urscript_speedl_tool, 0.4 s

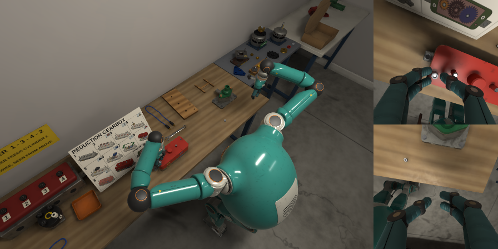R 449 992 950, -1 100 0, 56 1 83, 16, tips 0 -17 145, 12 16 147, -12 16 146. L -127 1108 551, 1 100 0, 48 -1 88, 15, tips 0 17 146, 12 -15 146, -12 -15 147. Base. Camera 1195, 2 81 59, 100 -2 0

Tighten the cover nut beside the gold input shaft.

speedl(in_tool([0.000, 0.000, 0.000, 0.00, 0.00, 0.00]), a=5) # right
rq_move(223) # right
set_thumb([0.000, 0.000, 0.000]) # right
set_index([0.000, 0.000, 0.000]) # right
set_middle([0.000, 0.000, 0.000]) # right
speedl(in_tool([0.004, -0.002, 0.000, 0.02, 0.00, -2.06]), a=5) # left
rq_move(225) # left
set_thumb([0.000, 0.000, 0.000]) # left
set_index([0.000, 0.000, 0.000]) # left
set_middle([0.000, 0.000, 0.000]) # left
set_base([0.000, 0.000, 0.000])
